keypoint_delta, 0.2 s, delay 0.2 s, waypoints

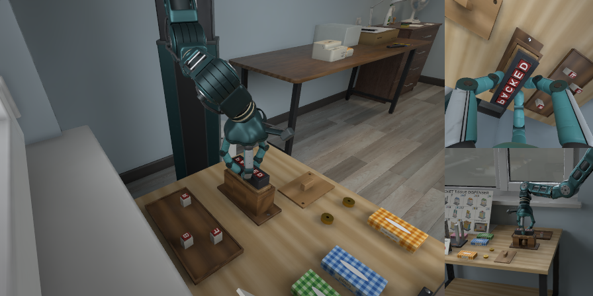R 45 369 486, -1 100 0, -81 -1 -59, 30, tips 0 -37 153, 14 8 147, -14 8 147. Base. Camera 470, -1 53 85, 100 2 0

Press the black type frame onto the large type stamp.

R500507500487501491513501509t500535484i499485496m500485497 B500500500
